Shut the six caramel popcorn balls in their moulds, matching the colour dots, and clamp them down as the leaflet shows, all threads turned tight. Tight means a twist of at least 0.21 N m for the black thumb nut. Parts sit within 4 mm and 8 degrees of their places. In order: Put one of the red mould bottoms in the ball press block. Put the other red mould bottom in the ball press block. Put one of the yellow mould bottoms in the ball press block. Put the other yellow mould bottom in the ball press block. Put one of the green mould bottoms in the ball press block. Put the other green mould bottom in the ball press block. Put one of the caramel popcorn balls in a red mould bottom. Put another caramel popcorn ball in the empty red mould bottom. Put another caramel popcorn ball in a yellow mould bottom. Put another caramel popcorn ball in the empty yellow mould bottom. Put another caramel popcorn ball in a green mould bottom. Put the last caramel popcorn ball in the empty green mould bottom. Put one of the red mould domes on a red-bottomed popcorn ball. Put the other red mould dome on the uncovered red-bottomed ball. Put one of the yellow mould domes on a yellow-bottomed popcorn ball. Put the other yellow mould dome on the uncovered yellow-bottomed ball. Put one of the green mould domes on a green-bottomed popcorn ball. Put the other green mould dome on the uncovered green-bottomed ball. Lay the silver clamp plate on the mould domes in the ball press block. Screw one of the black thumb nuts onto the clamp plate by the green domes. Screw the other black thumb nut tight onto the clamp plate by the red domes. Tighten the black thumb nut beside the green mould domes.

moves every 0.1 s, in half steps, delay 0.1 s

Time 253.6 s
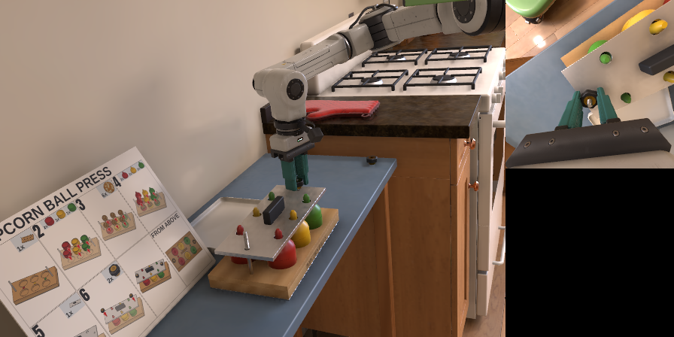C521 R509621538500600500421500438029e573546588

R502504502500610500500e513534496
R502504502500610500500
R502504502500612500500
R502504502500612502500
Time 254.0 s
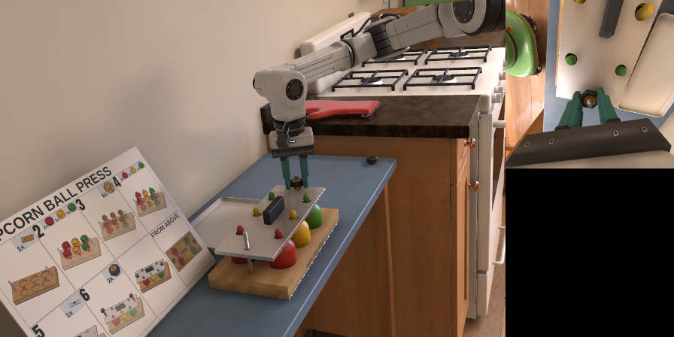C521 R509621538500600500401500515029e575552587

R502504502500612502500e516542490
R504504503500610500500
R504504503500610500500
R504504501500612502500
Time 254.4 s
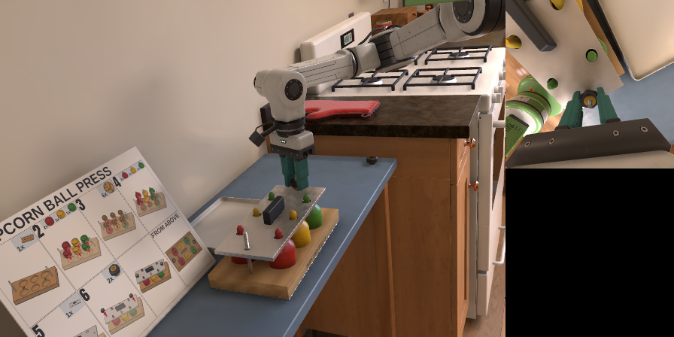C521 R509621538500600500442500582029e577560585

R504504501500612500500e515546484
R504504501500610500500
R504504501500610500500
R504504501500612500500e508528487
